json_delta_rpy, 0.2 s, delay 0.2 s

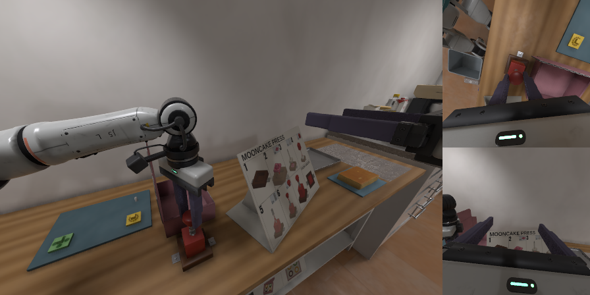R 453 -255 385, 90 43 -7, 43 -90 -4, 128. L 435 59 137, 0 0 -100, 66 75 0, 38. Base. Camera 162 -5 456, 91 -5 -42, -6 -100 0

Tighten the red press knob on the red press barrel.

{"left": {"position": {"x": -0.4, "y": 0.0, "z": 0.0}, "rotation": {"roll": 0.0, "pitch": -0.1, "yaw": 0.0}, "grip": 0.52}}
